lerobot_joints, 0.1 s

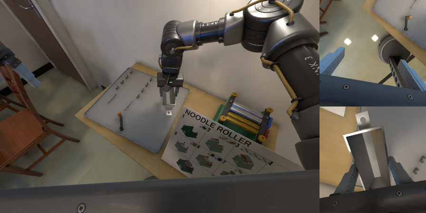R joints 99 6 -114 86 -68 10 -7, 544 -71 157, 0 0 -100, 5 100 0, 61. L joints 149 51 -134 118 -80 33 136, 423 397 395, 0 0 -100, -17 -98 0, 110. Torso joints 812. Base. Head -3 56. Camera 122 -4 676, 56 -3 -83, -5 -100 0
{"right_j1.pos": 98.7, "right_j2.pos": 6.3, "right_j3.pos": -113.6, "right_j4.pos": 86.2, "right_j5.pos": -67.8, "right_j6.pos": 9.9, "right_j7.pos": -6.9, "right_grip.pos": 56, "left_j1.pos": 149.0, "left_j2.pos": 50.7, "left_j3.pos": -133.9, "left_j4.pos": 118.0, "left_j5.pos": -79.7, "left_j6.pos": 32.5, "left_j7.pos": 136.4, "left_grip.pos": 100, "t1.pos": 812.0, "forward.pos": 0.0, "left.pos": 0.0, "turn_left.pos": 0.0, "pan.pos": -3.1, "tilt.pos": 56.0}

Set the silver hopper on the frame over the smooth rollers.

{"right_j1.pos": 104.7, "right_j2.pos": 14.8, "right_j3.pos": -114.5, "right_j4.pos": 96.2, "right_j5.pos": -68.1, "right_j6.pos": 12.2, "right_j7.pos": -22.0, "right_grip.pos": 47, "left_j1.pos": 149.0, "left_j2.pos": 50.7, "left_j3.pos": -133.9, "left_j4.pos": 118.1, "left_j5.pos": -79.7, "left_j6.pos": 32.5, "left_j7.pos": 136.5, "left_grip.pos": 100, "t1.pos": 812.0, "forward.pos": 0.0, "left.pos": 0.0, "turn_left.pos": 0.0, "pan.pos": -3.2, "tilt.pos": 56.0}
